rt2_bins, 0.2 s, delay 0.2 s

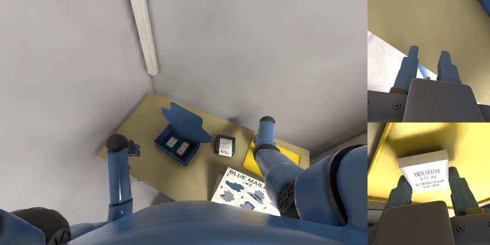R 398 -541 893, -45 -6 -89, 12 -99 0, 53. L 411 225 1036, 18 -1 -98, -10 -100 0, 30. Base. Head -6 56. Camera 101 -8 1759, 56 -6 -83, -10 -99 0

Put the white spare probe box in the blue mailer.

0 128 128 129 128 128 128 119 128 128 128 128 128 128 174 128 128 128 128 128
